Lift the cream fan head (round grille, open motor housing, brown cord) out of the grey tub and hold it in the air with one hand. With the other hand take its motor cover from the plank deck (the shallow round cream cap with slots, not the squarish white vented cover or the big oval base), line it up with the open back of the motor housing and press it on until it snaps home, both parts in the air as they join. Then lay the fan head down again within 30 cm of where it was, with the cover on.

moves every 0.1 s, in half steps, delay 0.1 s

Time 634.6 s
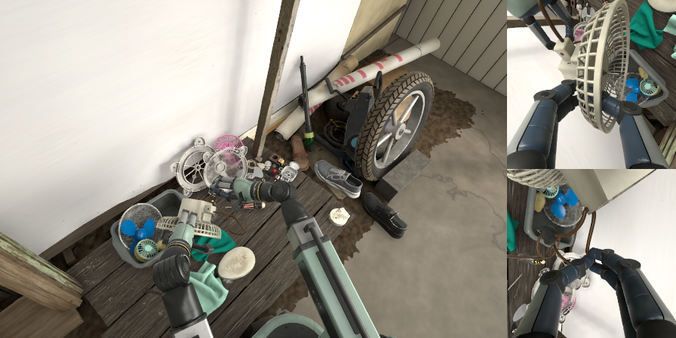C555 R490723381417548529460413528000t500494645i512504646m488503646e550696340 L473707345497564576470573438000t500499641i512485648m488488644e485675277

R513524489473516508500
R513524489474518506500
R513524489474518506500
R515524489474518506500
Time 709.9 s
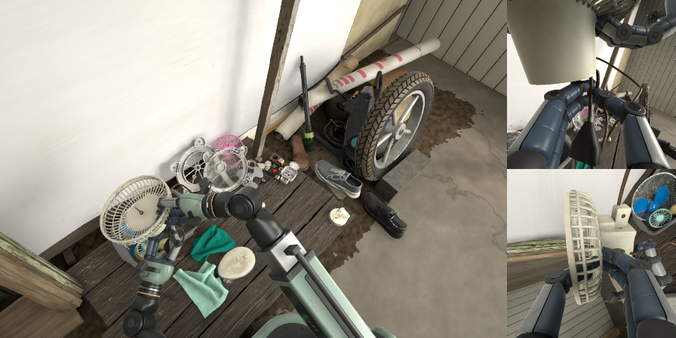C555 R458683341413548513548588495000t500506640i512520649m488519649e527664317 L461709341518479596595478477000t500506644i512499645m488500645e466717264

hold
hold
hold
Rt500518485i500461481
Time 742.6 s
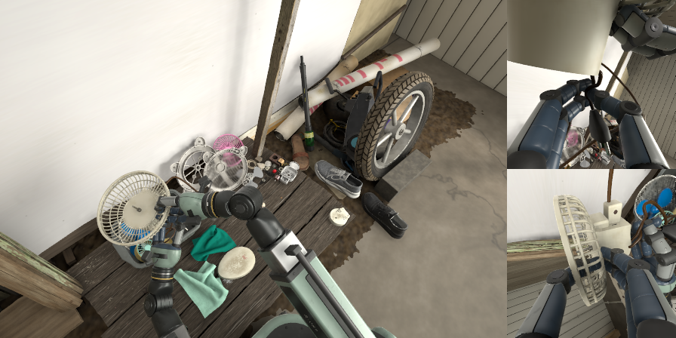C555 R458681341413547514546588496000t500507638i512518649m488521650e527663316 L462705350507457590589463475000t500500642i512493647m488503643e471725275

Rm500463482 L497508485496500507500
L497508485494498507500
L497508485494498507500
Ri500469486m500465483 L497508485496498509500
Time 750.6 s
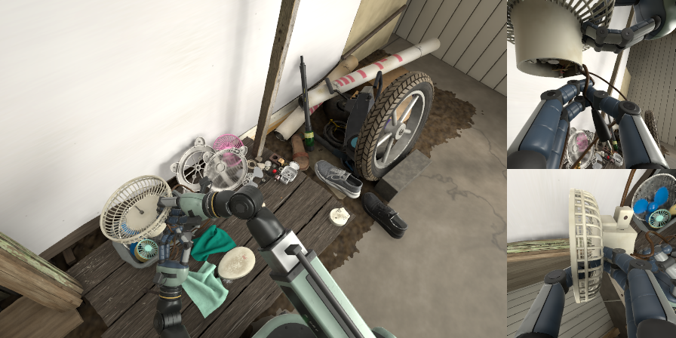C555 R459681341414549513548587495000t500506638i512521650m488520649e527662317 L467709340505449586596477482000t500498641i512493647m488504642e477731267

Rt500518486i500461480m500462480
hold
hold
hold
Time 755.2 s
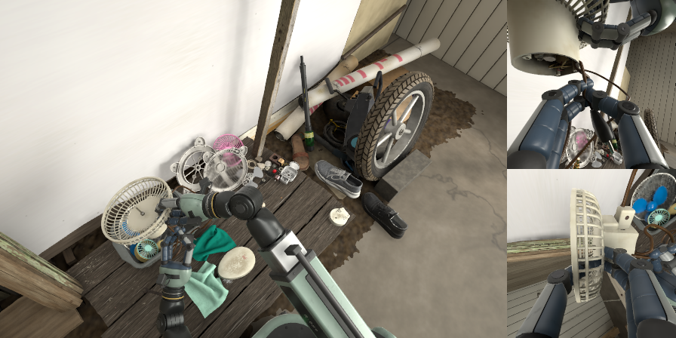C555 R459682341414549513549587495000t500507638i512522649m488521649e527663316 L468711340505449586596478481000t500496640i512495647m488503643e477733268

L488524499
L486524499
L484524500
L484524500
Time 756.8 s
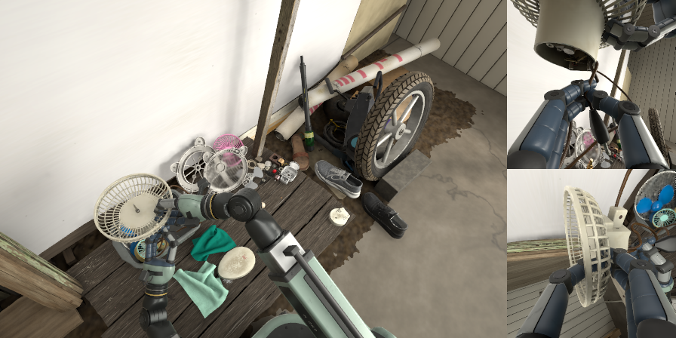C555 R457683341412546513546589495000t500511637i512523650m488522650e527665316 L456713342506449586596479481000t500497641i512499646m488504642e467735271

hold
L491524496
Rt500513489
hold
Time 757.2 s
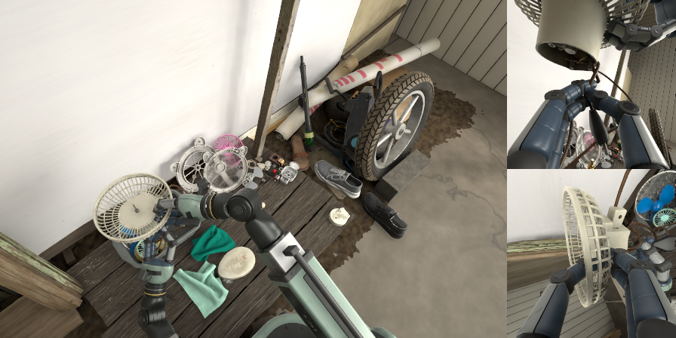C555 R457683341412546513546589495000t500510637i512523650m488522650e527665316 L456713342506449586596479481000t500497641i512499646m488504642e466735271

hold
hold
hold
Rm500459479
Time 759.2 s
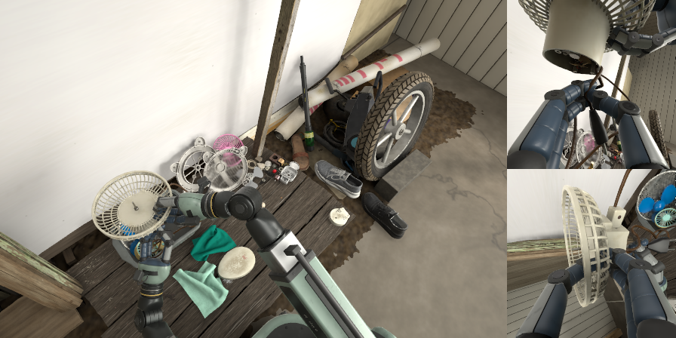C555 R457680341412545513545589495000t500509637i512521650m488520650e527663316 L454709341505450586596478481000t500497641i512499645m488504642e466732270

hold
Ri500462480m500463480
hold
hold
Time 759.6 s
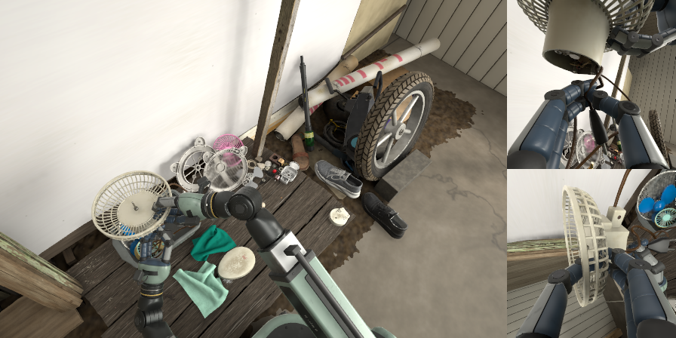C555 R457680341412545513545589495000t500507638i512520650m488519650e527663316 L454709341505450586596478481000t500497641i512499645m488504642e466732270

hold
hold
L501506494499502494500
L507506487500504490500
L516504483498510481500
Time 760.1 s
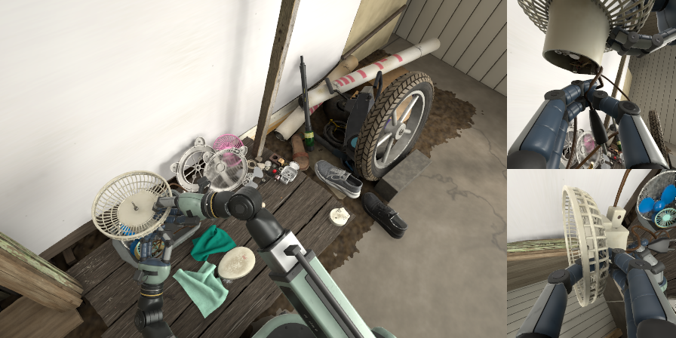C555 R457680341412545513545589495000t500508638i512521650m488519650e527663316 L455709341505450586595477481000t500497641i512499645m488504642e466732269

L523502481498514475500
L526500484497518469500
L527498488498520463500
L528494492499522461500
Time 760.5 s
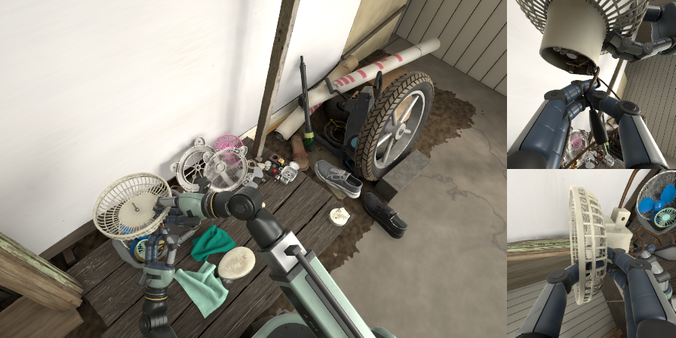C555 R458680341412546513545589495000t500507638i512521650m488518650e527663316 L459709338505450586589462473000t500497641i512499645m488504642e471731266

Rt500519486m500465482 L528490494499522461500
L530486497498522463500
L529482499498522463500
L525482500499518469500
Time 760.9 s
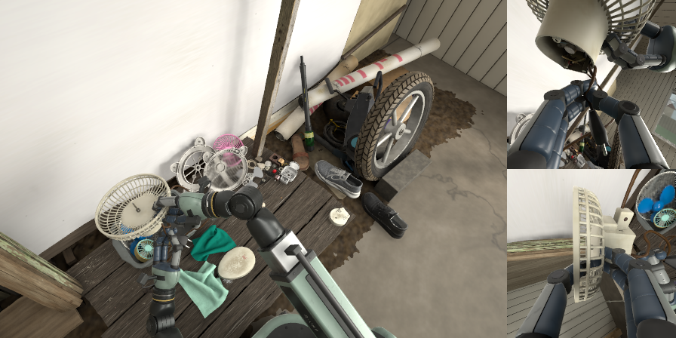C555 R458680341412546513546589495000t500506638i512520650m488518649e527662316 L464707337505450586573443462000t500497640i512499645m488504642e475729265

L518484500500514475500i500523485
L510488500499508485500
hold
L502496500
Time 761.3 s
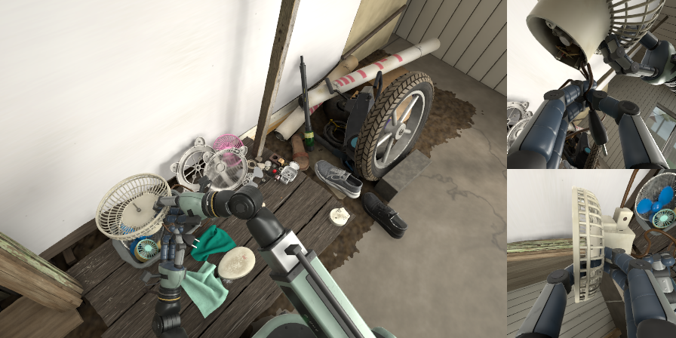C555 R458680341412546513546589495000t500506639i512520650m488518649e527662316 L467704338505450586561433458000t500497640i512499645m488504642e477727265

hold
hold
hold
Rt500519485i500462481
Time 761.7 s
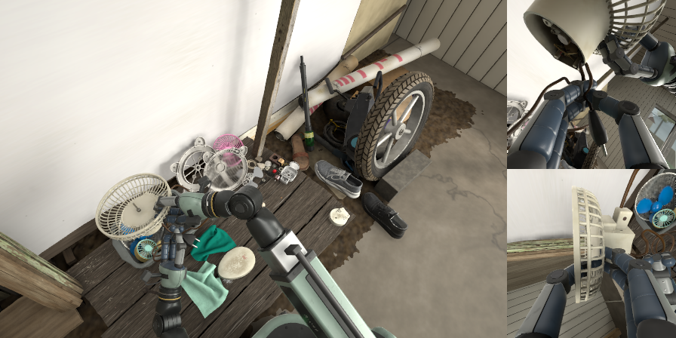C555 R458680341412546513546589495000t500507638i512520650m488518649e527662316 L467704338505450586561433458000t500497640i512499645m488504642e477727265

hold
hold
hold
hold
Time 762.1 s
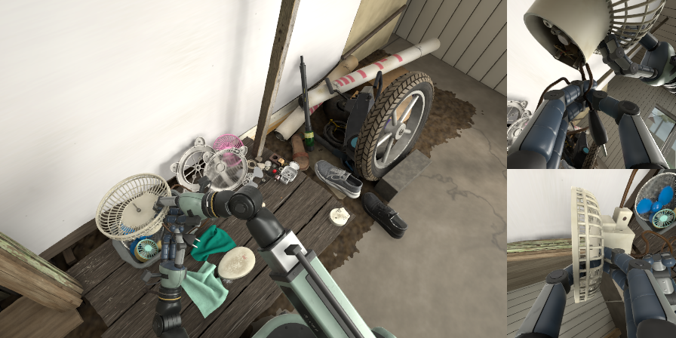C555 R458680341412546513546589495000t500506638i512520650m488518649e527663316 L467704338505450586561433458000t500497640i512500645m488504642e478727265

hold
hold
hold
hold
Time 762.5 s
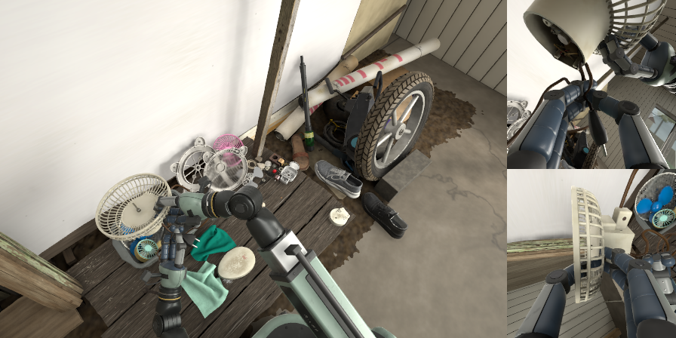C555 R458680341412547513546589495000t500507638i512520650m488518649e527663316 L467704338505450586561433458000t500497640i512499645m488504642e477727265

hold
hold
Rt500520484i500463481m500466483
hold
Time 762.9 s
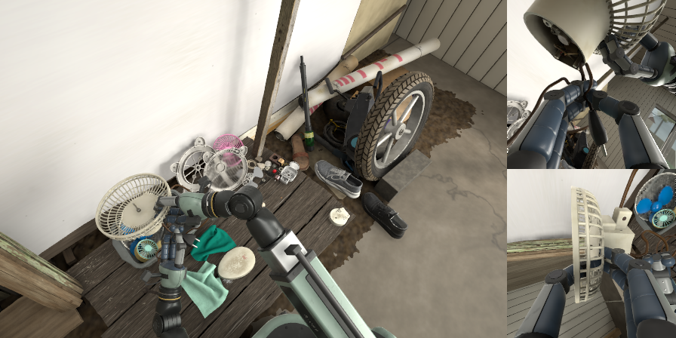C555 R458680341412546513546589495000t500506638i512520650m488518649e527663316 L467704338505450586561433458000t500497640i512500645m488504642e477727265

hold
hold
hold
hold
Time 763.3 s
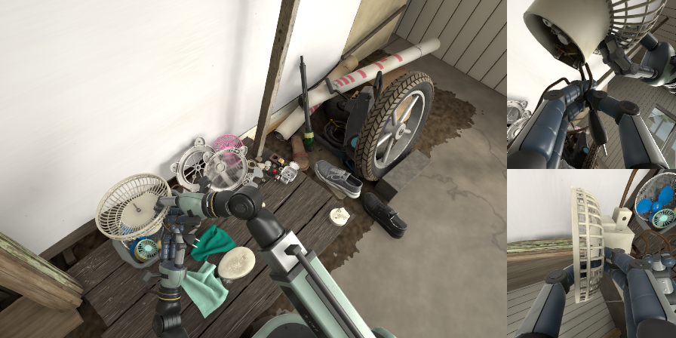C555 R458681341412547513546589495000t500507638i512520650m488518649e527663316 L467704338505450586561433458000t500497640i512499645m488504642e477727265

hold
hold
hold
hold
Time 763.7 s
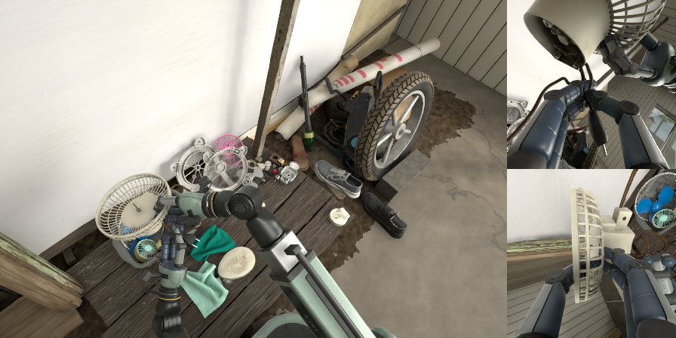C555 R458680341412546513546589495000t500506638i512520650m488518649e527663316 L467704338505450586561433458000t500497640i512500645m488504642e477727265

hold
hold
hold
hold
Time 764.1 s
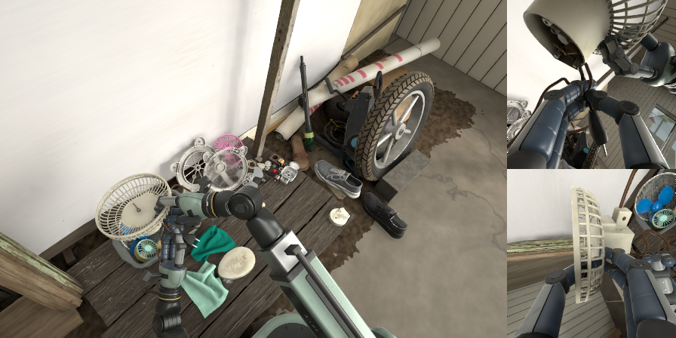C555 R458681341413547513546588495000t500507638i512520650m488518649e527663316 L467704338505450586561433458000t500497640i512499645m488504642e477727265

hold
hold
hold
Rt500522483i500464482
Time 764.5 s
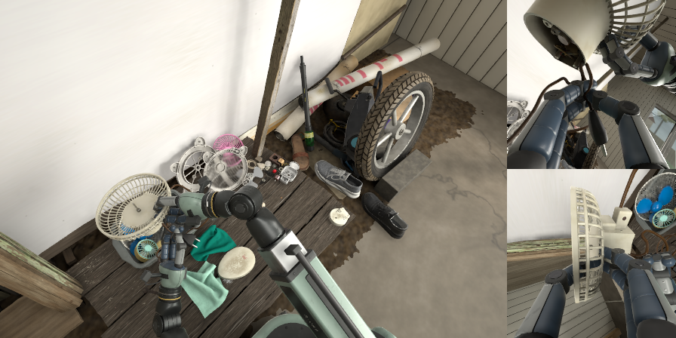C555 R458680341412546513546589495000t500506638i512520650m488518649e527663316 L467704338505450586561433458000t500497640i512500645m488504642e477727265

hold
hold
hold
hold
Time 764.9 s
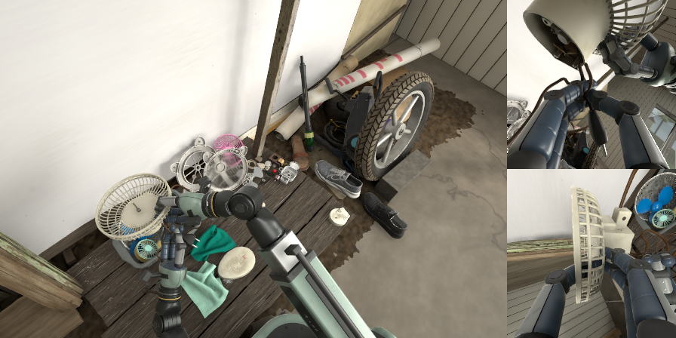C555 R458681341413547513546588495000t500507638i512520650m488518650e527663316 L467704338505450586561433458000t500497640i512499645m488504642e477727265

hold
hold
hold
hold
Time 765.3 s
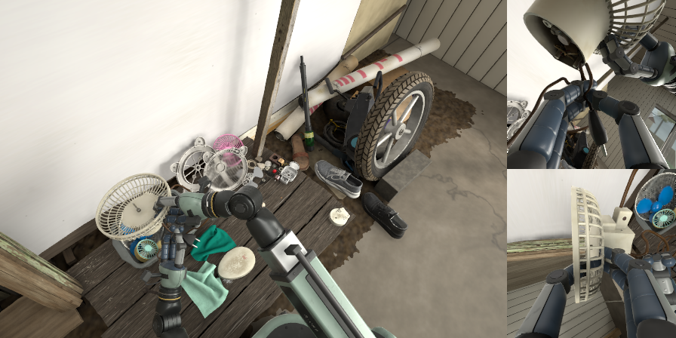C555 R458680341412546513546589495000t500506638i512520650m488518650e527663316 L467704338505450586561433458000t500497640i512500645m488504642e477727265

hold
hold
hold
hold
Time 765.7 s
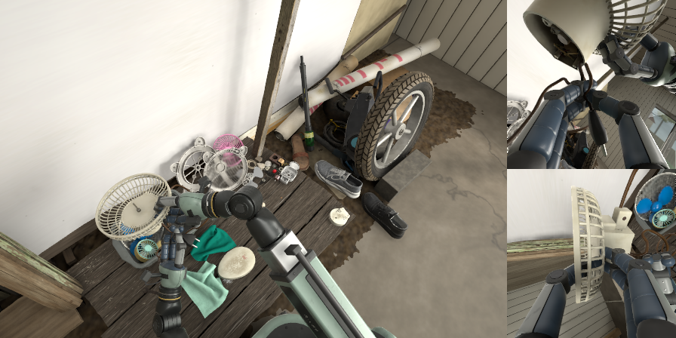C555 R458681341412547513546588495000t500507638i512520650m488518650e527663316 L467704338505450586561433458000t500497640i512499645m488504642e477727265

L500500498t500479484i500520487m500517490
Lt500494495i500506495m500502498
Lt500517503i500486500m500482503
Lt500527505i500478502m500478504
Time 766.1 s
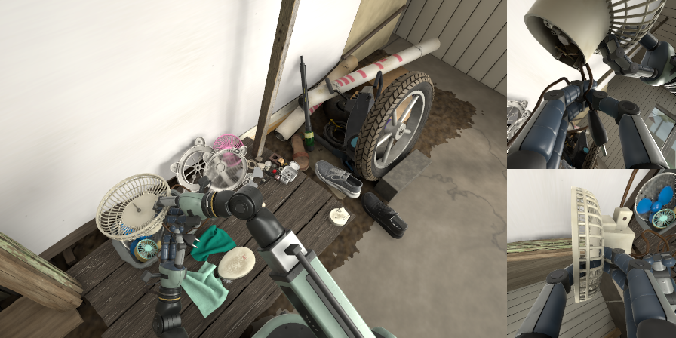C555 R458681341412547513546589495000t500506638i512520650m488518650e527663316 L467704338505450586561433458000t500497640i512498645m488503642e477727265

Lt500531506i500475502m500473505
Rt500522482m500467484 Lt500524506i500478502m500474506
Lt500509502i500484501m500488502
Li500489500m500496500
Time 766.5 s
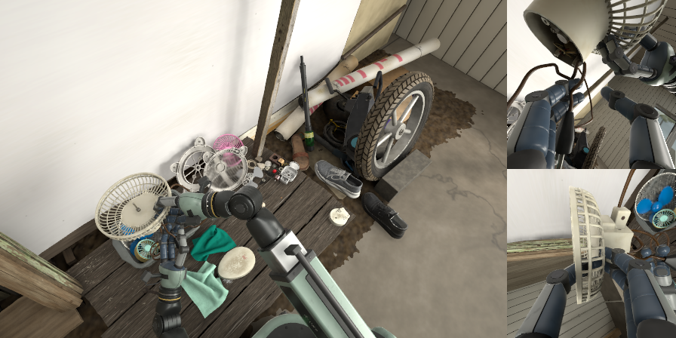C555 R458681341412546513546589495000t500507638i512520650m488518650e527663316 L467704337505450586561433458034t500526645i512474646m488477647e477727265

Li500493500
Rm500465483 Lt500499500i500499501
Li500506500
Li500508500
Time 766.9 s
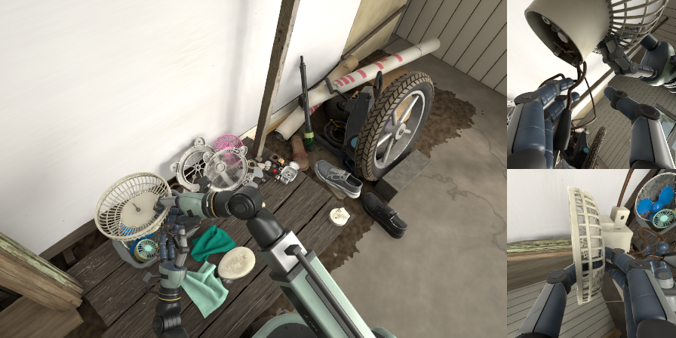C555 R458681341412546513546589495000t500506638i512520650m488518650e527663316 L467705337505450586561433458039t500527646i512467647m488475647e477727265

Li500507500
hold
hold
hold
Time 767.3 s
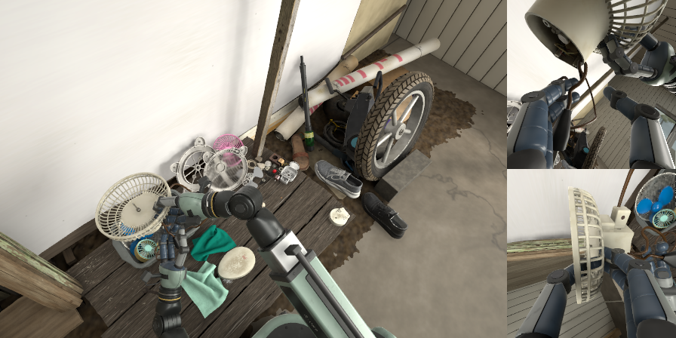C555 R458680341412546513546589495000t500506638i512520650m488518650e527663316 L467705337505450586561433458035t500526646i512474647m488475647e477727265

Rt500522481m500466483
hold
hold
hold
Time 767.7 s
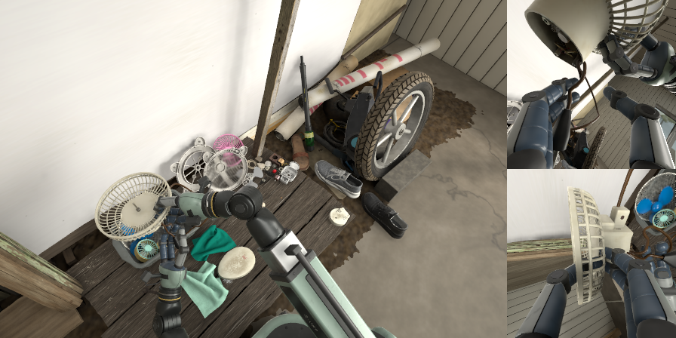C555 R458680341412546513546589495000t500507638i512520650m488519650e527663316 L467704337505450586561433458034t500526646i512474647m488475646e477727265

L500500498
L499502494
L499506487
L499510479
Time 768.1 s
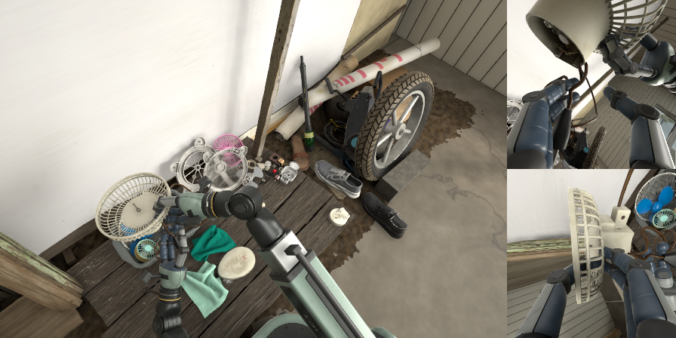C555 R458681341412546513546589495000t500506638i512520650m488518650e527663316 L467705337505450586561433458034t500526646i512475647m488475646e477728264

L496514474499500504500
L491516475499500512500
L488516483497502520500
L481516492498502528500
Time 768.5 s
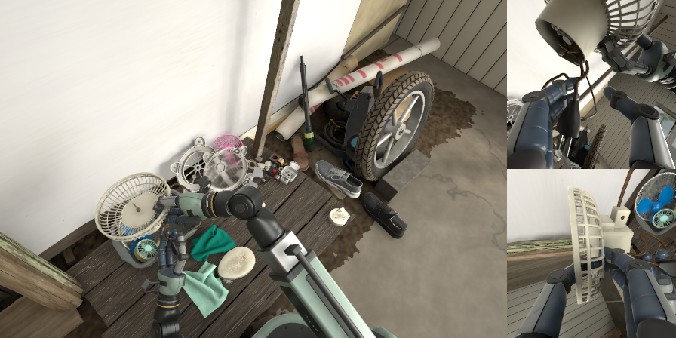C555 R458681341412546513546589495000t500507638i512520650m488518650e527663316 L466708333507450586564435458034t500526646i512474647m488475646e475730261

L478514497496502534500
L475514500495500538500
L473512502495500540500i500501499
L474512504494500542500
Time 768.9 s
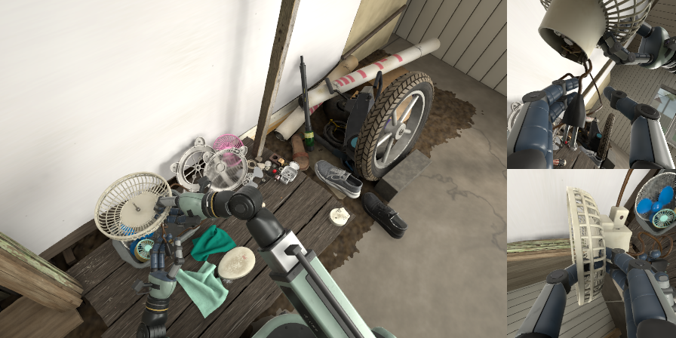C555 R458681341412546513546589495000t500508638i512520650m488519650e527663316 L463711332517455588576449459034t500526646i512475647m488475646e466730261

L474512506496500542500
L475512509497500540500i500499500
L478512513495502540500
Rt500523480i500465483m500467484 L477510519495500540500
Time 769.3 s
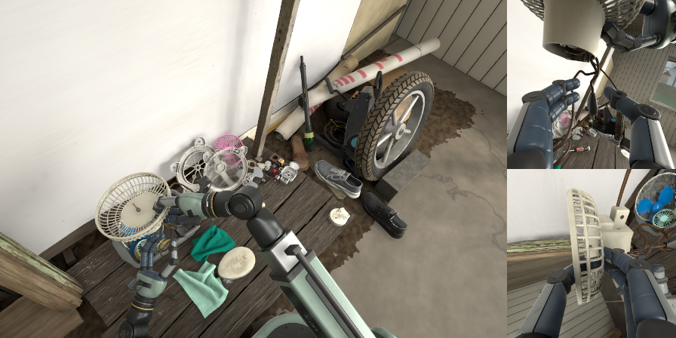C555 R458681341412546513546589495000t500506638i512519649m488518650e527663316 L458714334528463589586469460034t500526646i512475646m488475646e457728263

L481510522495500540500
L480510524495500538500
L482508523496500534500
L486506517498500526500
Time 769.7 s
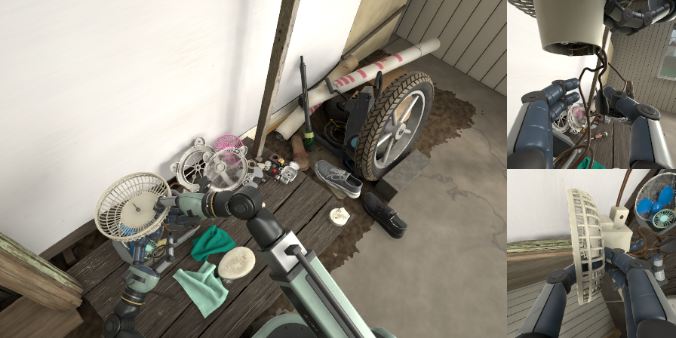C555 R458681341412546513546589495000t500507638i512520650m488519650e527663316 L455716338536474589591490460034t500526646i512475646m488475646e449726267

L491504510498500518500
hold
L500498502
hold
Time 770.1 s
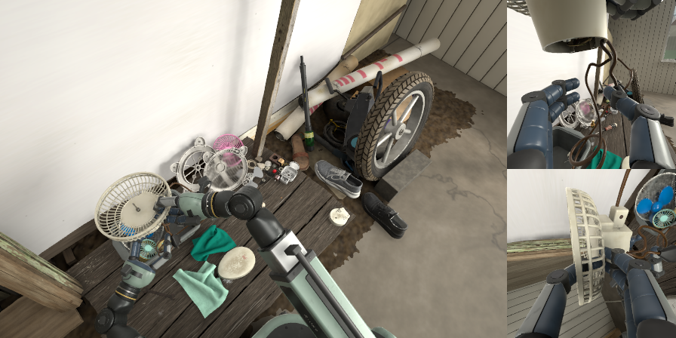C555 R458681341412546513546589495000t500506638i512519650m488518650e527663316 L453717340539479590592499460034t500526646i512475646m488475646e447725268

hold
hold
hold
hold
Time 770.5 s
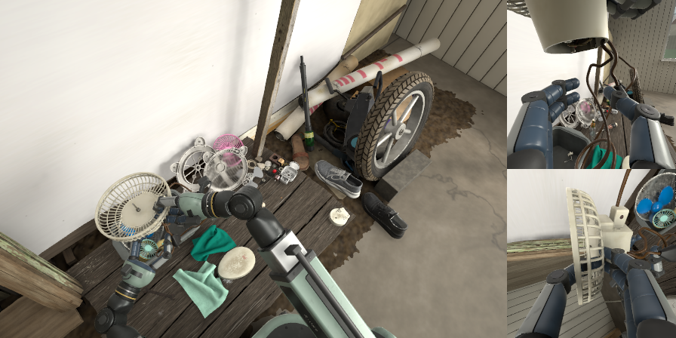C555 R458681341412546513546589495000t500507638i512519650m488518650e527663316 L453717340539479590592499460034t500526646i512475646m488475646e447724268

hold
hold
hold
hold
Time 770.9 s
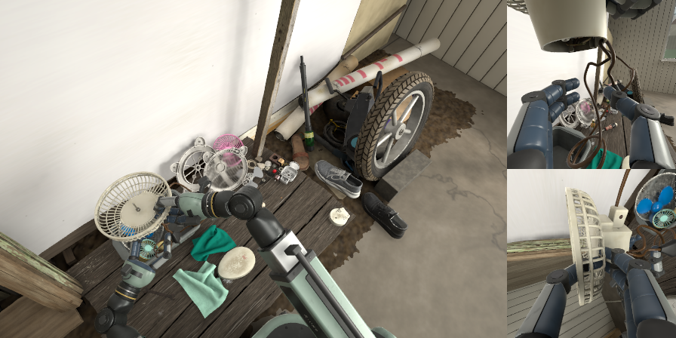C555 R458681341412546513546589495000t500508638i512520650m488519650e527663316 L453717340539479590592499460034t500526646i512475646m488475646e447724268

hold
hold
hold
hold
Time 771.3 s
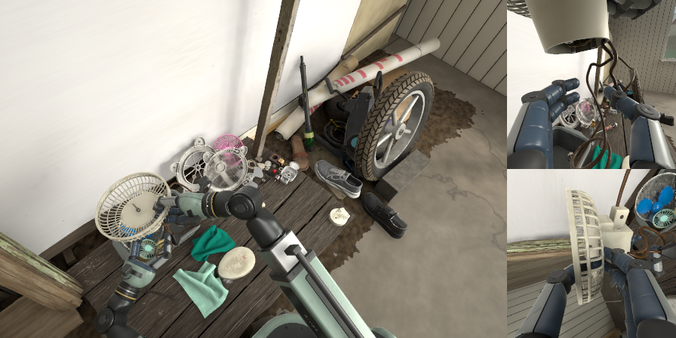C555 R458681341412546513546589495000t500506638i512519650m488518650e527663316 L453717340539479590592499460034t500526646i512475646m488475646e447724268

hold
hold
Rt500523479
hold
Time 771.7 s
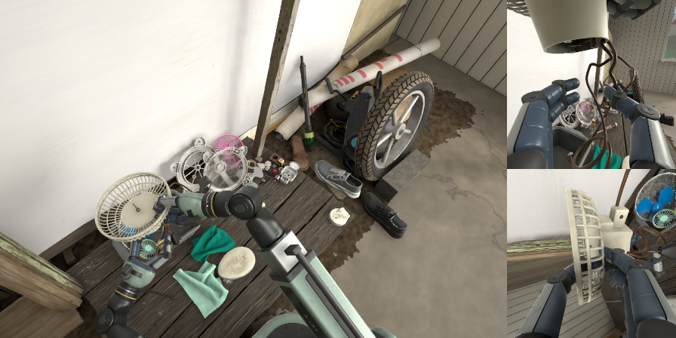C555 R458681341412546513546589495000t500507638i512519650m488519650e527663316 L453717340539479590592499460034t500526646i512475646m488475646e447724268

hold
hold
hold
hold
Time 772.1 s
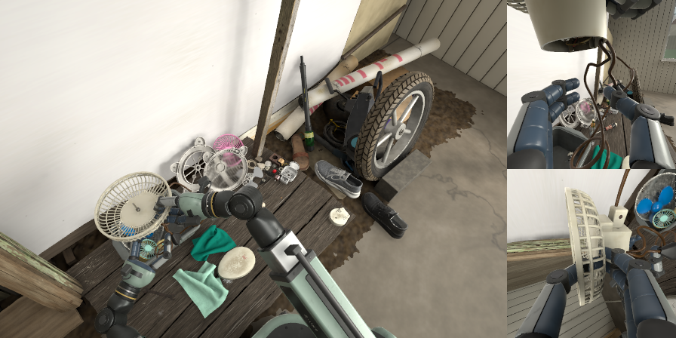C555 R458681341412546513546589495000t500507638i512520650m488519650e527663316 L453717340539479590592499460034t500526646i512475646m488475646e447724268

hold
hold
hold
hold
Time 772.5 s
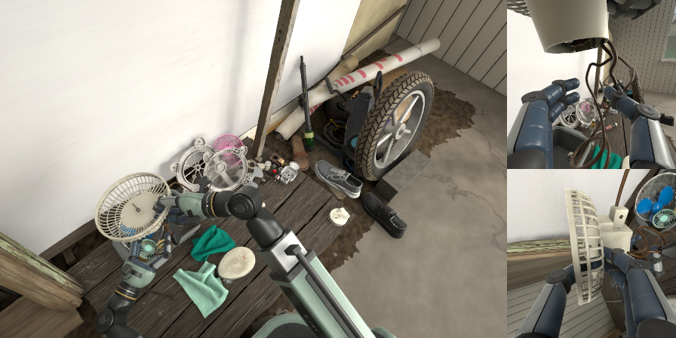C555 R458681341412546513546589495000t500506638i512519650m488518650e527663316 L453717340539479590592499460034t500526646i512475646m488475646e447724268

hold
L499496506497502495500t500496499i500501500m500502500
L499494514493504488500t500485495i500509498m500510497
L498492524488506481500t500494498i500503499m500503499
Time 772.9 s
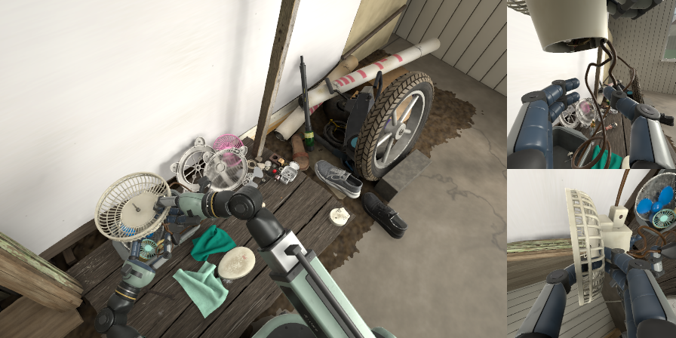C555 R458681341412546513546589495000t500507638i512519650m488519650e527663316 L453717340539479590591497460031t500524645i512475646m488476646e447724269

L497492530487506475500t500486495i500511497m500511497
L499490533489506477500t500507503i500498502m500497502
L505490532491504484500t500508503i500497502m500497502
L509490531
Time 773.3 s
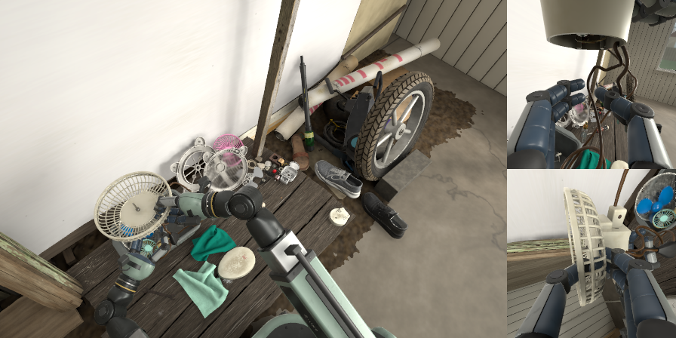C555 R458681341412546513546589495000t500507638i512519650m488519650e527663316 L453716346540480590588481457018t500517644i512481645m488482645e446723274

L512492529
Rt500524479i500466484 L509492523
L508494518
hold
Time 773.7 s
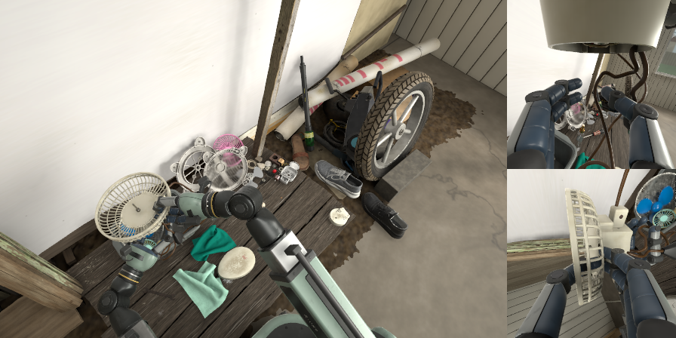C555 R458681341412546513546589495000t500506638i512519650m488519650e527663316 L455715351540481590588479457027t500523646i512478647m488479647e447722278

hold
hold
hold
hold
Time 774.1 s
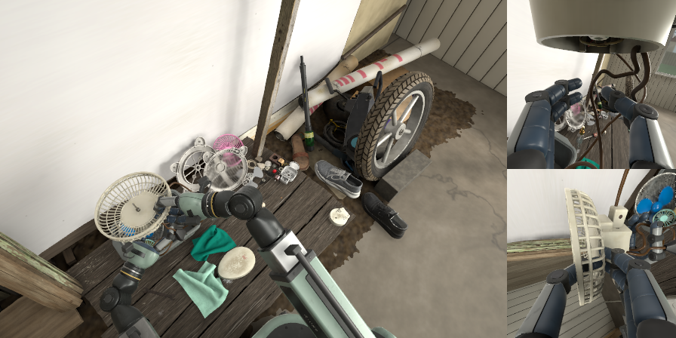C555 R458681341412546513546589495000t500507638i512520650m488519650e527663316 L455715352540481590588479457027t500523646i512478647m488479647e447722279

hold
hold
hold
hold
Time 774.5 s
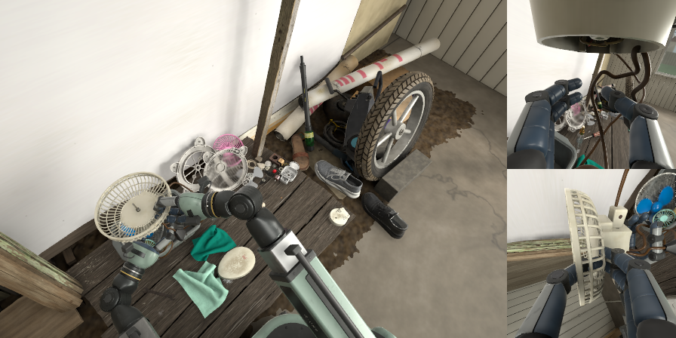C555 R458681341412546513546589495000t500507638i512519650m488519650e527663316 L455715352540481590588479457027t500523646i512478647m488479647e447722279

hold
hold
hold
hold
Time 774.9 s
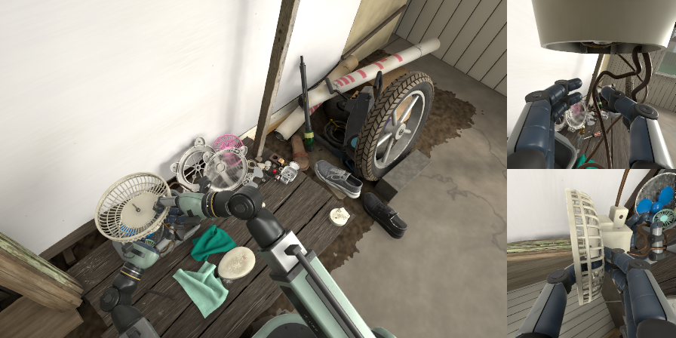C555 R458681341412546513546589495000t500507638i512519650m488519650e527663316 L455715351540481590588479457027t500523646i512478647m488479647e447722279

hold
Rt500523478m500466484
hold
Lt500497500i500502500m500503500
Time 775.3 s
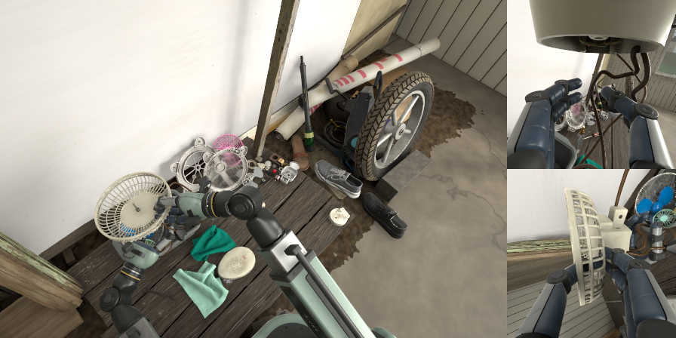C555 R458681341412546513546589495000t500508638i512520650m488519650e527663316 L455715351540481590588479457027t500523646i512478647m488479647e447722279

Lt500495500i500505500m500505500
Lt500495500m500505500
Lt500495500i500505500m500505500
Lt500495500i500505500m500505500
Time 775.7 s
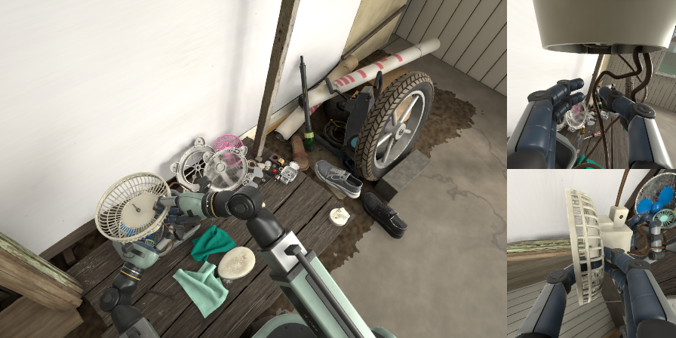C555 R458681341412546513546589495000t500507638i512519650m488519650e527663316 L455715351540481590588479457018t500518646i512482647m488483647e447722279

Lt500495500i500505500m500505500
Lt500495500i500505500m500505500
Lt500495500i500505500m500505500
Lt500495500i500505500m500505500
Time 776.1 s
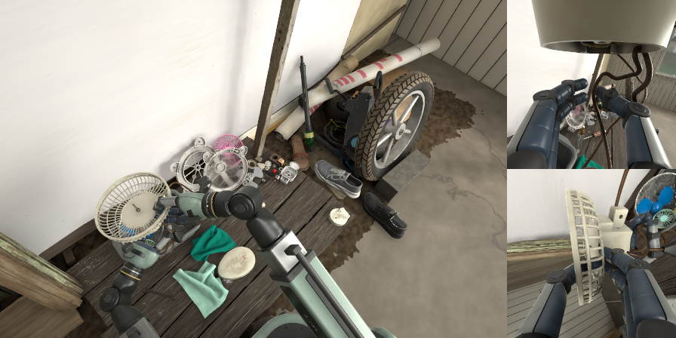C555 R458681341412546513546589495000t500507638i512519650m488519650e527663316 L455715351540481590588479457007t500512646i512488647m488489647e447722279

Lt500495500i500505500m500506500
Lt500495500i500505500m500505500
Lt500495500i500505500m500506500
Lt500494500i500506500m500506500
